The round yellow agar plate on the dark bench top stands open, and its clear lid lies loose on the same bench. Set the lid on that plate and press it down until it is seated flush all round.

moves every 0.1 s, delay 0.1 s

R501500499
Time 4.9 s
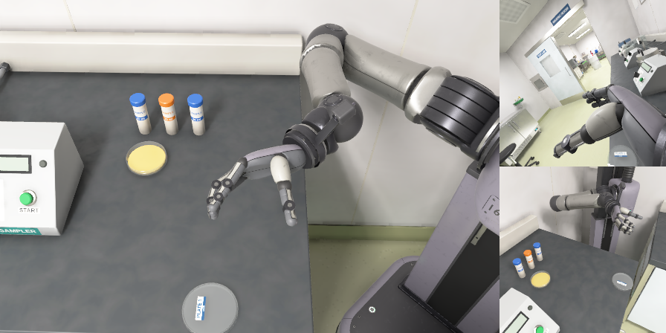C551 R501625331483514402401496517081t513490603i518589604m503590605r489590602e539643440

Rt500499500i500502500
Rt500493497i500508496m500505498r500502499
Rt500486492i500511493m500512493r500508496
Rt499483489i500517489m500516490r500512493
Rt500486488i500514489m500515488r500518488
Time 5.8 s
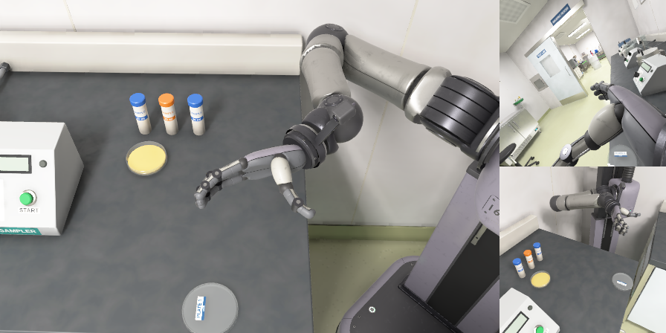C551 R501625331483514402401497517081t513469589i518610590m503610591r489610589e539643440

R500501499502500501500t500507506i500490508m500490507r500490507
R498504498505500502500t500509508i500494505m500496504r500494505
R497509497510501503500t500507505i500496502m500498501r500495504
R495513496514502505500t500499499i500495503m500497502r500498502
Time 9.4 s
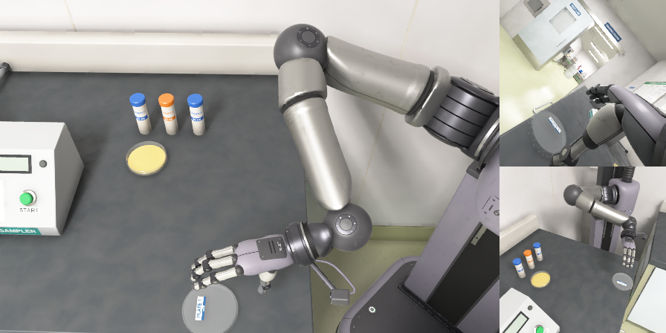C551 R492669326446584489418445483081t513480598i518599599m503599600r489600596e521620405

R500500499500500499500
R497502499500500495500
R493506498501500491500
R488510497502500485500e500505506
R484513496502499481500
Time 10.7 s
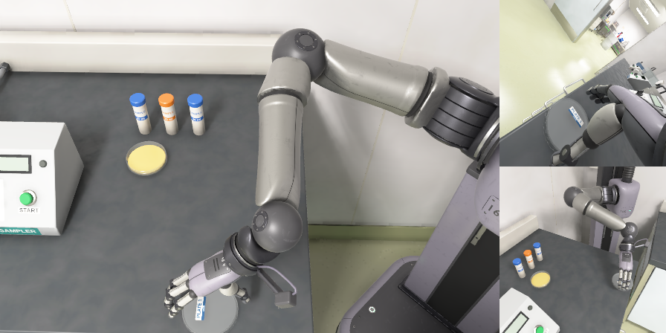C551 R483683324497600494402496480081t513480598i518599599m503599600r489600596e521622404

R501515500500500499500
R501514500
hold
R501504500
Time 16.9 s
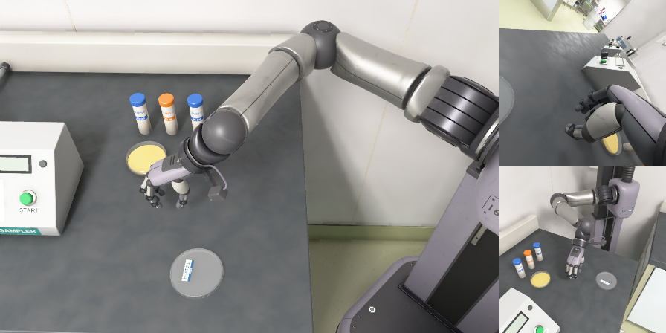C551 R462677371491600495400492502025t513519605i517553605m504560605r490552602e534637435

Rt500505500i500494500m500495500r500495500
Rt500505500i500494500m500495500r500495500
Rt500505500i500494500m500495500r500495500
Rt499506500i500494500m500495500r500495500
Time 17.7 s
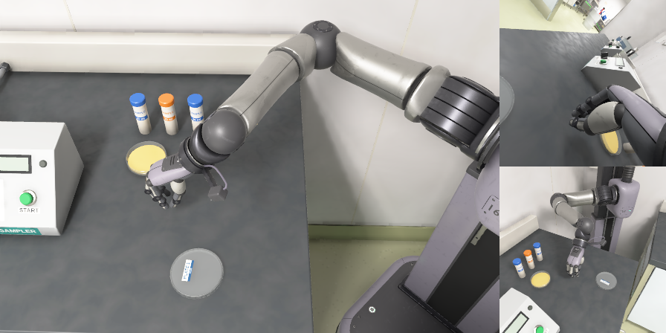C551 R462677371491600495400492502002t513531605i517542605m503548605r490543602e534637435

R505494491500499499500t500480500i500526501m500517500r500526500
R508492484500498499500t500474499i500526500m500519500r500527500
R511491478500497499500t500473499i500530499m500527500r500528499
R513492474500497499500t500475498i500527497m500528499r500525498
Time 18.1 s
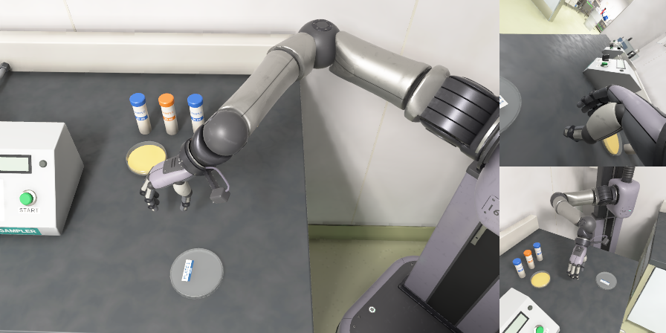C551 R464675367492600495400492500054t513505605i517572606m503571606r489574603e532635433

R514494473500497498500t500475494i500526493m500524496r500521495
R514496473500497498500t499483494i500516493m500515495r500514496
R514497472500497498500t500490495m500510495r500510496
R514497472500497499500
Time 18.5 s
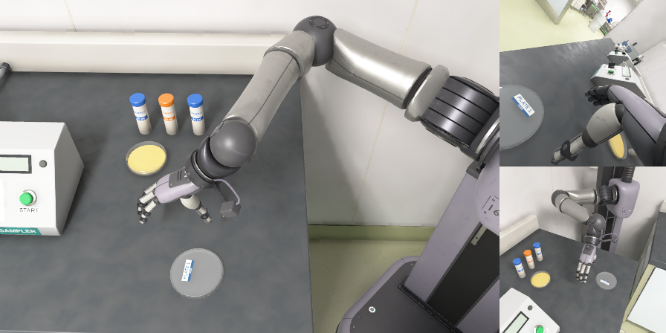C551 R469673358495600495400495497081t512481599i517597599m503597601r489597598e530630428

R514498472500497498500
R514499472499497498500r500501499
R513500473499497498500
R512501475499497499500
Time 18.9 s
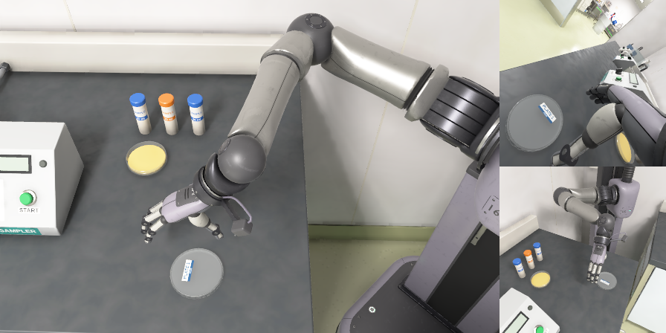C551 R473673348497600494400497494081t513480598i517598599m503599600r489600597e527626423

R511502478500497499500
R510503482
R507503486500498499500
R505502492
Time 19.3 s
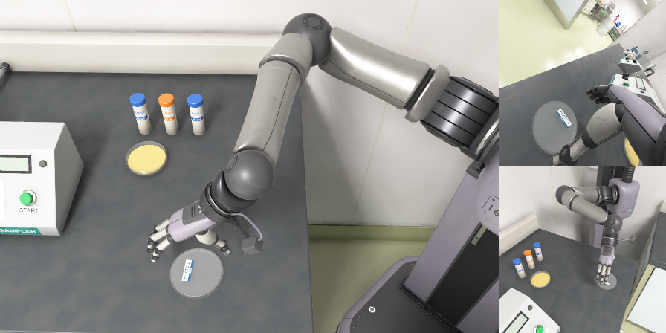C551 R476674342498600494400498491081t513480598i517598599m503600600r489600596e525623418

hold
hold
R501500499
hold
hold
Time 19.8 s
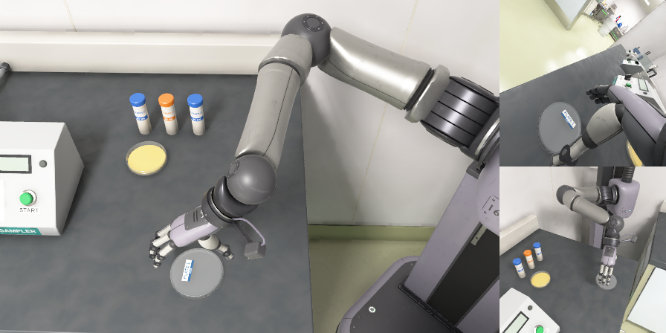C551 R477675341499600494401498490081t513480598i517598599m503600600r489600596e525623418

R501507500
R501515500
R501522500
R501524499
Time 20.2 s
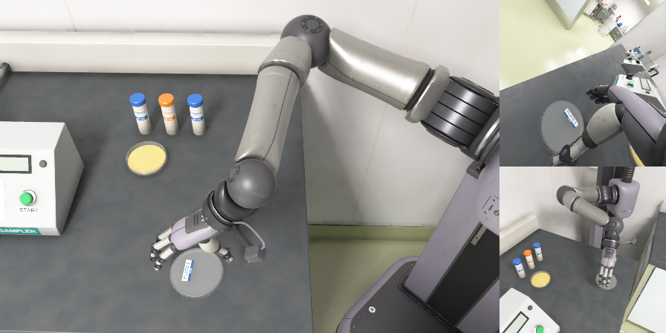C551 R477679341499600494401498490081t513480598i517598599m503600600r489600596e525624417

R502522499
R502520499
R501517500
R501514500
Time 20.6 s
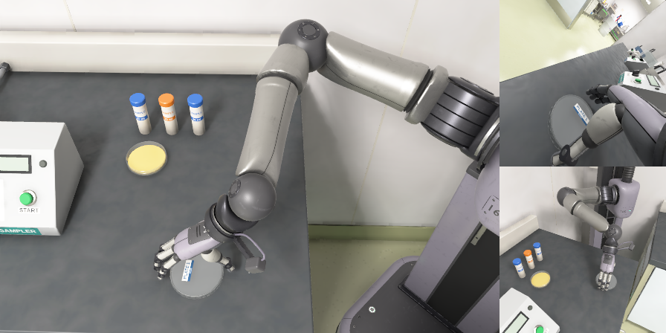C551 R477686340499600494401498490081t513480598i517598599m503600600r489600596e524625416

R501508500
hold
hold
R501501499t500504502i500496503m500495503r500496503
Rt500506503i500495503
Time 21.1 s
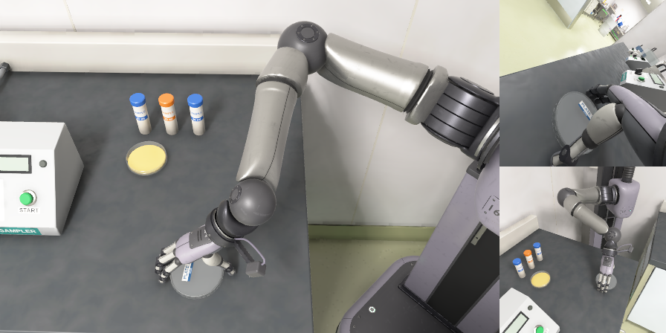C551 R477688341499600494401498490081t513480598i517598599m503600599r489600596e524625416

Ri500494503m500494503r500495503
Rt500504502i500493504m501493504r500494503
Rm501493503r500494503
Ri500495502m501492503r500495502
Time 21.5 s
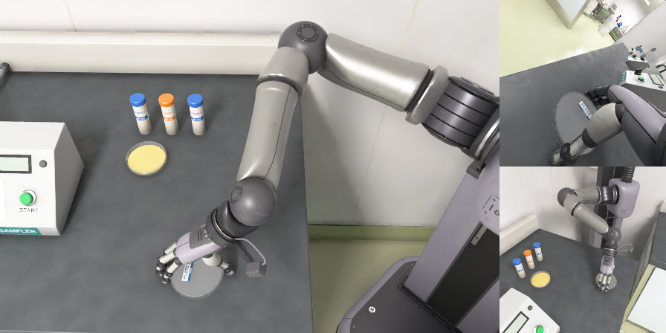C551 R477688340498600494401497490081t512482600i517592603m503599602r489593601e524625416

R501503500t500505502i500495502m500491503r500495501
Rt500507503r500495500
Rm500492503r500494500
Rt501506503i500496501r500494500
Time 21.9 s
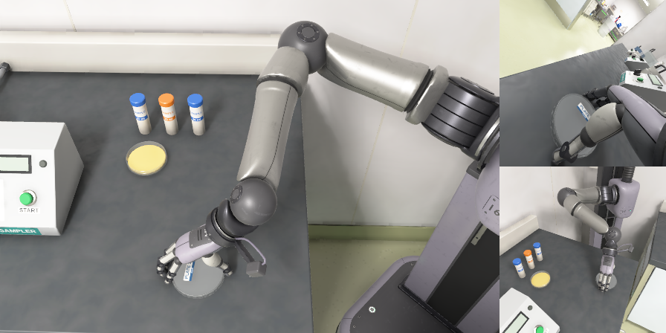C551 R477688340498600494401497490081t512484601i517588605m503596603r489587602e524625416

Rt501502500i501500500m500492502r500494500
Ri500501500m500491502r500498500
Rt500508503i500497501m500496501r500501500
Rt500510504i500496501m500495501
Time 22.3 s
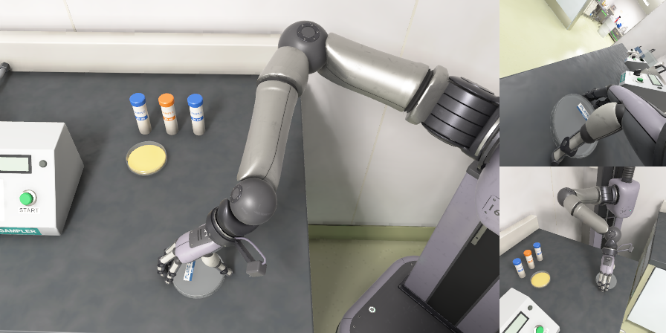C551 R477687340497600494401497490081t513483600i518588605m503595603r489583602e524625416

R501504500r500500501
R501501500t500508503r500498501
R501498500r500499500
R501493500
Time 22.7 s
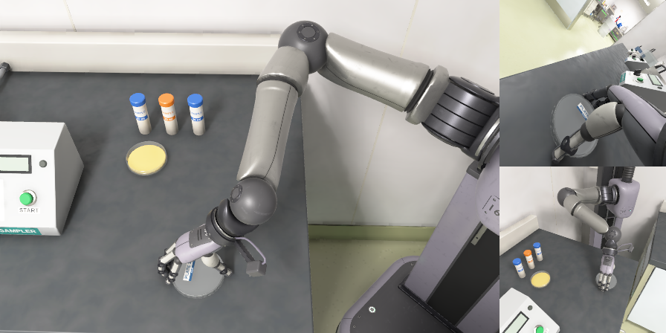C551 R477687340498600494401497490081t513485601i518587605m503593604r489584602e524625416

R501488500
R501483500
R501482500
R501487499
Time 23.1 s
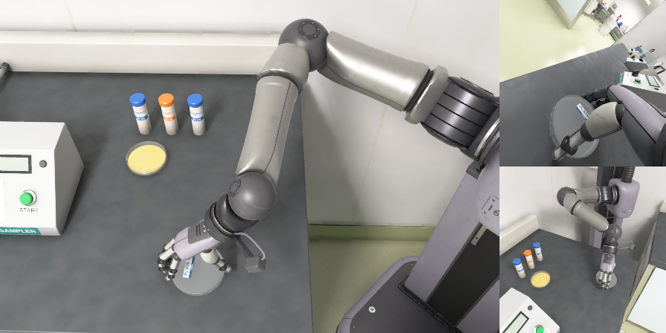C551 R477683341499600494401498490081t513485601i518586605m503591604r489584602e524624417

hold
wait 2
R501499500
hold
R499497505
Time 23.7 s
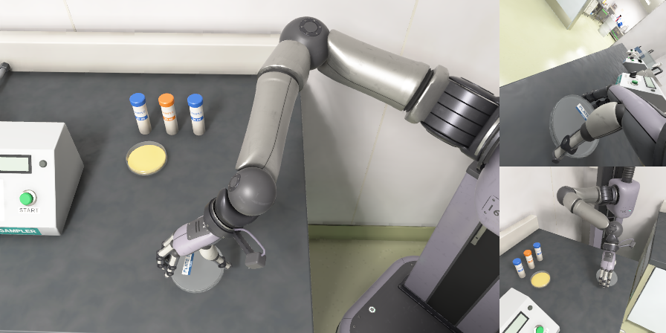C551 R477681340499600494401498490081t513485601i518586605m503591604r489584602e524624417

R495495513500501501500
R489492527499502502500
R482491540499503503500
R478491550498503503500
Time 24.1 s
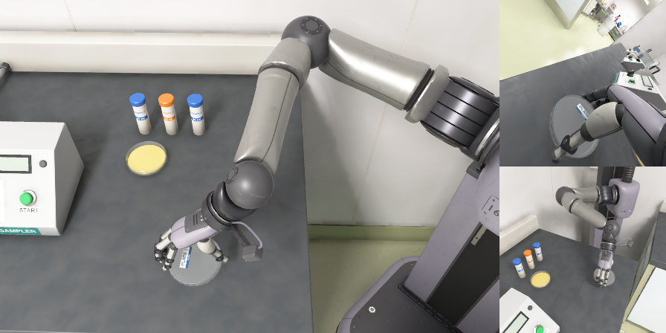C551 R474680346497600493400497491081t513485601i518586605m503591604r489584602e527627423

R476492555498503503500t500506503i499498501r501498501
R476494556498503503500
R475495556499503504500
R475497556499503504500i499496501r500499500
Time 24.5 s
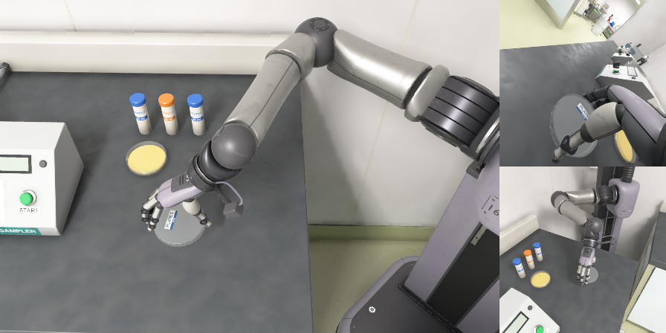C551 R466677365494599491400493495081t513486602i518587605m503591604r489584602e534638435

R475499557499503504500
R475500557498503503500
R475502557498503503500i500496501e517520513
R477503554498503503500e514515510
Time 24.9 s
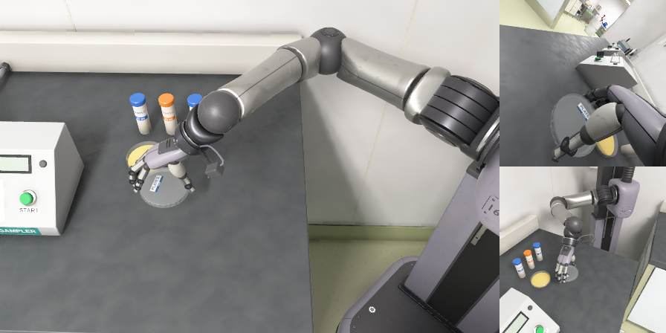C551 R457677384489599489401489498081t513486602i517587605m503591604r489584602e541647441

R479504548499503503500e512511508
R483505539499502503500e508508505
R488505528
R493504517500501502500
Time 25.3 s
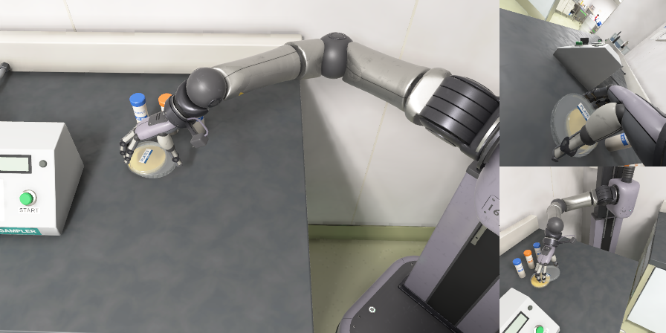C551 R450678400486598488401486501081t513486602i517587605m503591604r489584602e544650443

R497502508
R499501503
hold
hold
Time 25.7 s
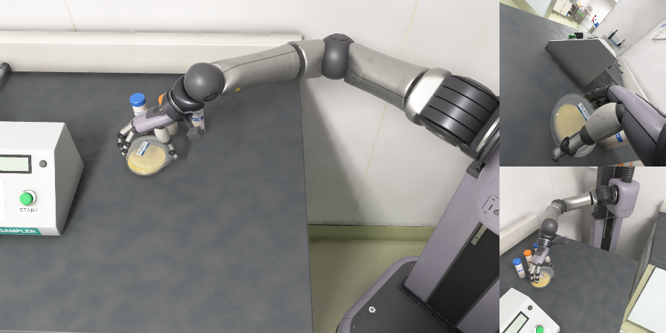C551 R448679404485598488401485502081t513486602i517587605m503591604r489584602e544651443

hold
R498502501505501499500
R495505503509501498500
R495506502509501498500
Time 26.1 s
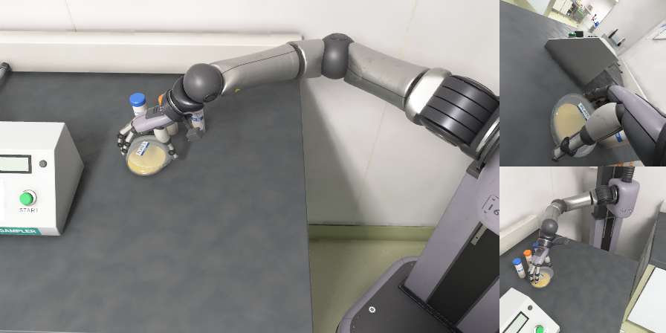C551 R448680404486599492401486502081t513486602i517587605m503591604r489584602e543650443

R497506501
R499505500
R498504500
R496502499
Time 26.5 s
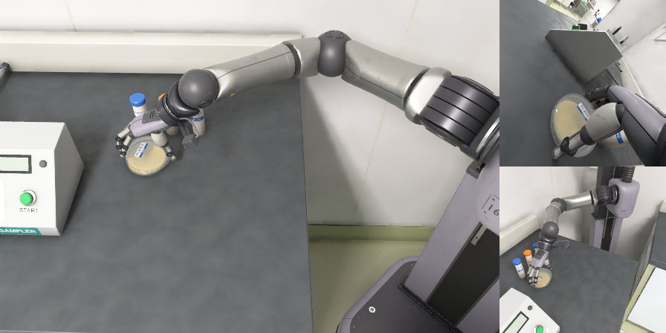C551 R446683405487599497401487502081t513486602i517587605m503591604r489584602e542648442

R495501499500500499500
R495502499500500495500
R497503499500500491500
R498504499500500490500
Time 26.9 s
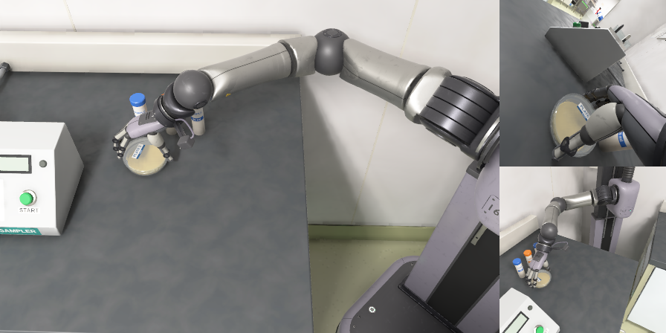C551 R445684405491600497400491502081t513486602i517587605m503591604r489584602e539645440

R499505499500500491500
R500505500
R501504500
R501504500
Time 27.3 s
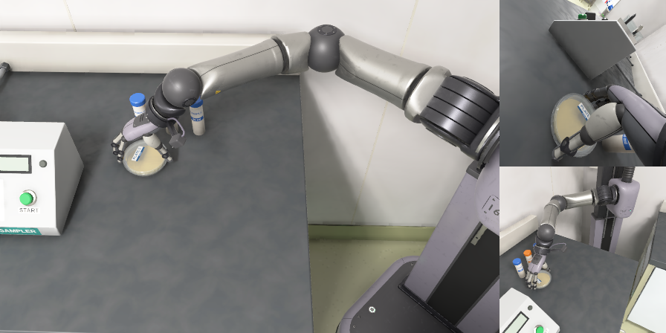C551 R445685405499600496400499502081t513486602i517587605m503591604r489585602e537642438

hold
hold
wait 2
R501501500t500503501i500498501
R501500500t500499500i500499500r500500501
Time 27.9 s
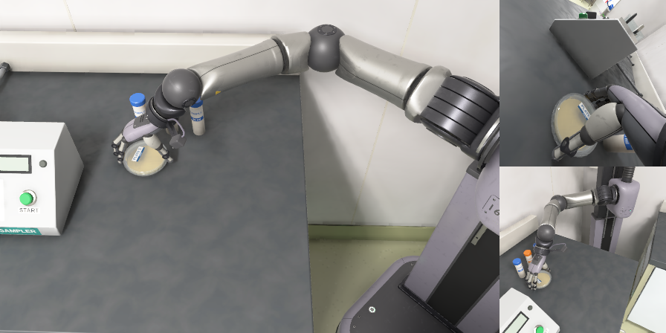C551 R445685405499600496400499502081t513485602i517588605m503591604r489585602e537642438

R501499500t500498499i500501500m500502499r500502500
R502497500t500497498i500502499m500503498r500503500
R502490499499500500500t500497498i500504498m500505497r500504499
R502483499t500505502i500499500m500496502r500496500
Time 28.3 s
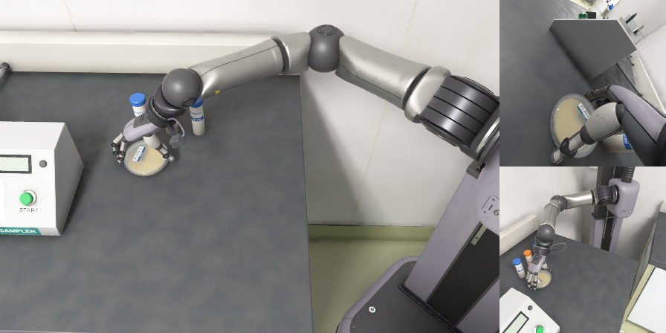C551 R445685405499600496400499502081t513482600i518588604m503594602r489588602e537642438

R501480498498500499500t500519505m500490503r500488500
R501483499t500519505i500501500m500489503
R501487499t500512502m500490501r500495500
R501492499t500503500m500490500r500498500
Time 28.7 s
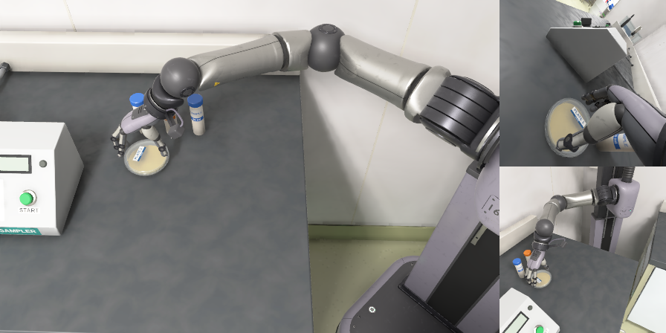C551 R445679405500600494400500502072t513500605i517587605m503583605r489577602e537642438

Rt500502500m500495500
Rt500503500m500495500
R501501500t500506500i500496501m500499500r500501500
R501504500t501519500i500487503m500494500r500501500
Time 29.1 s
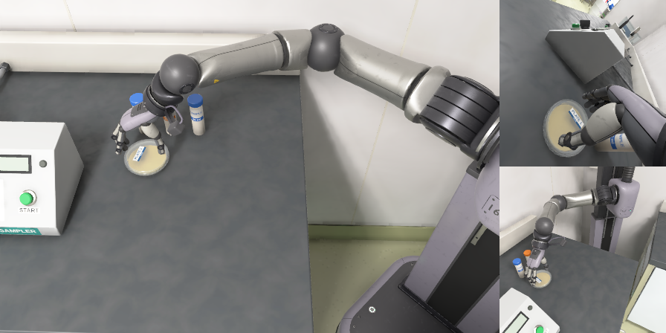C551 R445678405500600494400500502066t513503605i517586605m503576605r489576602e537641438

R501506500t500501500i500494500m500499500r500499500
R501506499i500495499
R500506499
R500507499t500507499i500504500m500498499
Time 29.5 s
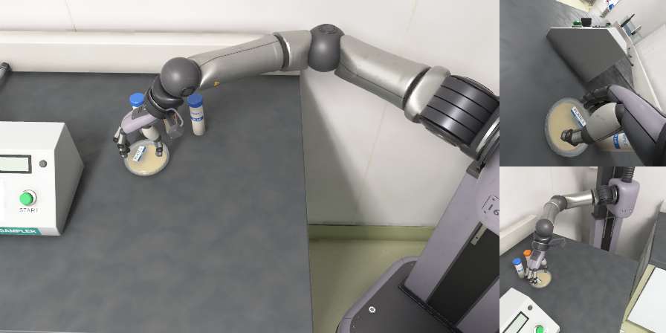C551 R445680405500600494400501502057t513506605i517576606m503574605r489575602e537642438

R501508500t501521497i500498502m500494499
R501509500t500497500i500499499m500501500
R501510500i500500498
R502513500i500499498
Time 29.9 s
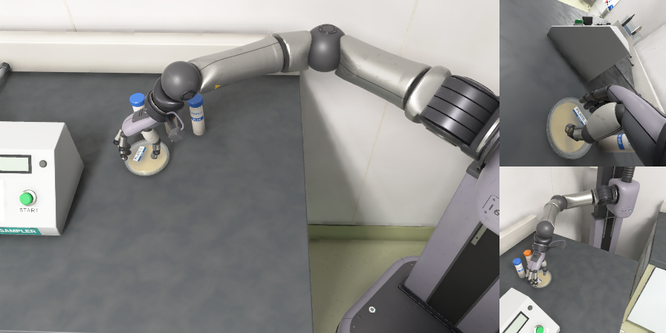C551 R445682404499600494400499502045t513516604i517576606m503572604r489575602e537642438

R502514500500500499500t500484500i500499499
Rt500483499m500504501
R501514501t500482499
Rt501481499m501505501
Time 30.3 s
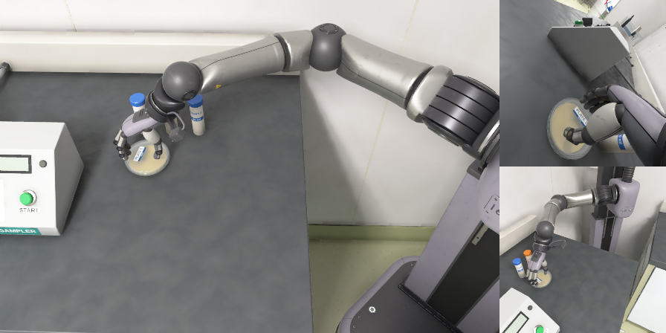C551 R445682404499600494400499502051t512510604i517575605m503572604r489575602e537642438

Rt501482499
Rt501483499m501506502
R501513501t501484499m501507502
R501510501t501486498
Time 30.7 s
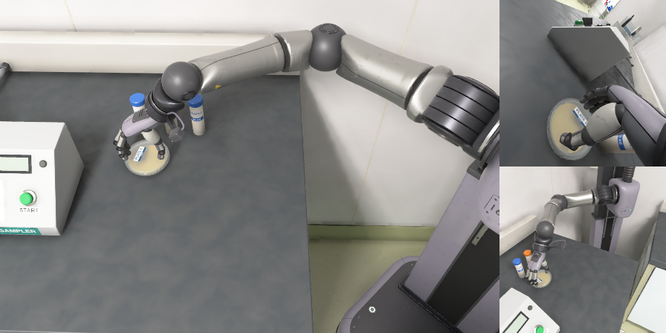C551 R445682404499600494400499502061t512501604i517575605m504572604r489575602e537642438

R501508501t501490498m500508502
R501505501t500501500
R500501501t499510501m500508502
R500496501t499511501
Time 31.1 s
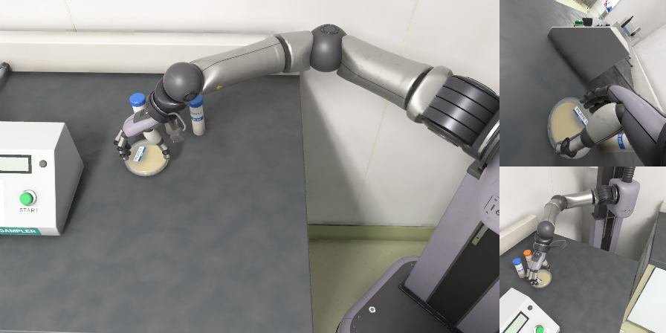C551 R445682404499600494400499502067t513496604i517575605m504574605r489575602e537642438

R500489500
R500480499m499505501
R502473499500500504500t500492500i500509500m499508499r500509500
R505471500501500512500t500484498i500517497m500513497r500515499
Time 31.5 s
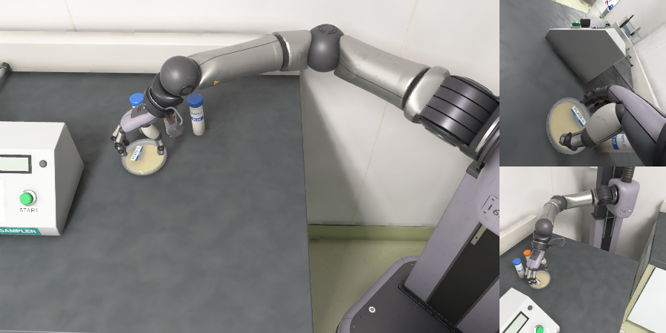C551 R445677405499600494400499502067t512501604i517577605m503583606r489577602e537642438

R507472502502501518500t500480494i500523492m500519492r500521494
R509473504503501522500t499479490i500524487m500522487r500525488
R512473506503501524500t500480487m500515490
R515475508503501525500t500488491i500511492m500510492
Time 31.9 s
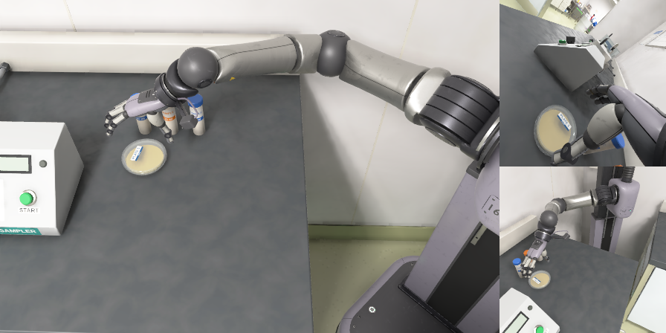C551 R447667406476597497403476502081t512475595i517605594m503606595r489605593e544650443

R517478509502501524500r500506495
R517482510502501522500t501498497
R515486510502500518500i500501499
R513490508502500515500
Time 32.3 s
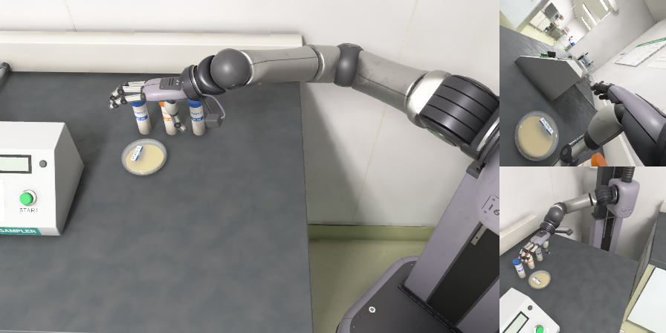C551 R451660410451587500413451502081t513469589i518610590m503611591r489611588e553660447

R509494505501500510500
R505497502
hold
R501500500
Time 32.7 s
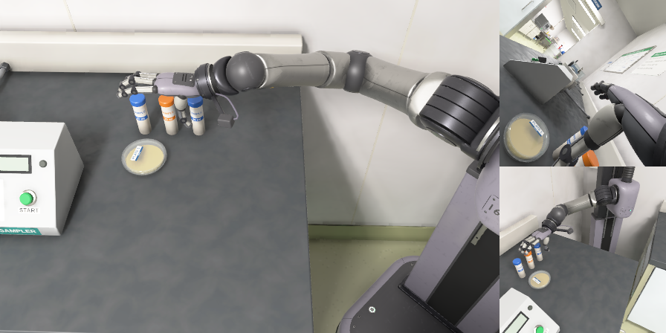C551 R453659411443582501418443502081t513469589i518610590m503611591r489611588e557664447

hold
hold
hold
hold
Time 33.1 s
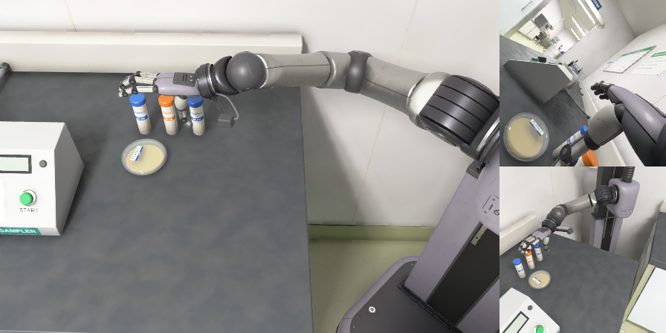C551 R453659411443582501418443502081t513469589i518610590m503611591r489611588e557664447

hold
hold
hold
hold
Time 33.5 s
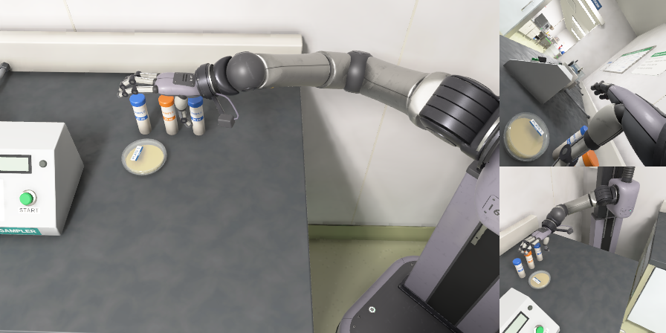C551 R453659411444583501417444502081t513469589i518610590m503611591r489611588e557664447

done
